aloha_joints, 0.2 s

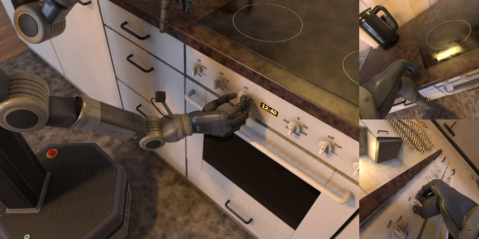R joints -17 26 4 23 6 50 73, 640 -44 805, 71 71 0, 68 -69 24, 18, tips 15 30 124, 21 62 126, 4 64 125, -12 62 122, -28 66 110. L joints -54 31 39 101 -48 -97 52, 490 126 935, 8 -11 -99, -62 -79 4, 96, tips 15 12 123, 21 -106 124, 4 -106 125, -13 -107 122, -28 -104 102. Torso joints 603. Camera 499 -604 1386, -1 65 -76, 100 -1 -2
[-0.944, 0.541, 0.675, 1.764, -0.846, -1.701, 0.900, 1.00, 0.015, 0.012, 0.123, 0.021, -0.106, 0.124, 0.004, -0.106, 0.125, -0.013, -0.107, 0.122, -0.028, -0.104, 0.102, -0.302, 0.451, 0.077, 0.399, 0.097, 0.879, 1.269, 0.19, 0.015, 0.030, 0.124, 0.021, 0.062, 0.126, 0.004, 0.064, 0.125, -0.012, 0.062, 0.122, -0.028, 0.066, 0.110, 0.603]

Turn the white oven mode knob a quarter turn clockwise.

[-0.944, 0.541, 0.675, 1.764, -0.845, -1.701, 0.900, 1.00, 0.015, 0.012, 0.123, 0.021, -0.106, 0.124, 0.004, -0.106, 0.125, -0.013, -0.107, 0.122, -0.028, -0.104, 0.102, -0.299, 0.452, 0.076, 0.396, 0.095, 0.880, 1.271, 0.11, 0.015, 0.034, 0.124, 0.021, 0.056, 0.125, 0.004, 0.059, 0.125, -0.012, 0.056, 0.122, -0.028, 0.060, 0.110, 0.603]
